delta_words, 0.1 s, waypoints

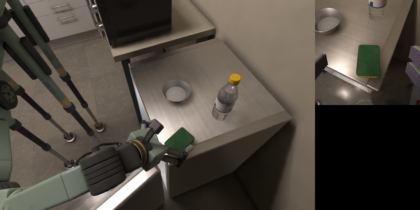R 12 501 227, 54 64 55, 71 2 -71, 120. Camera 1491, -5 83 56, 100 6 0

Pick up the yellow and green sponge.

R right 2 down 4 near 8 tipright 1
